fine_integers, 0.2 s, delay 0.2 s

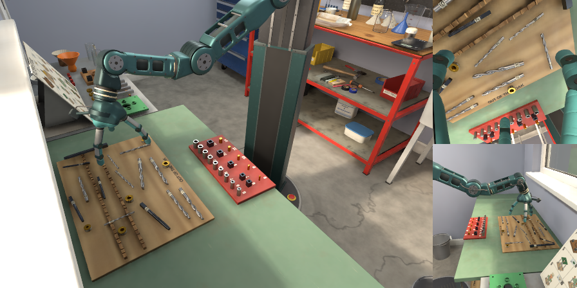R 626 -222 144, -15 -1 -99, -98 -8 15, 148, tips 0 -84 153, 73 42 153, -73 42 153. Base. Camera 1065 385 657, -69 -41 -60, -52 85 1
62556,-22222,14371,22257,-20489,-1590,14780,0,-8408,15254,7293,4211,15290,-7274,4200,15258,0,0,0

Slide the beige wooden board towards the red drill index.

62548,-22230,10640,22257,-20487,-1596,14780,0,-8323,15269,7322,4208,15282,-7268,4196,15261,-5,0,1
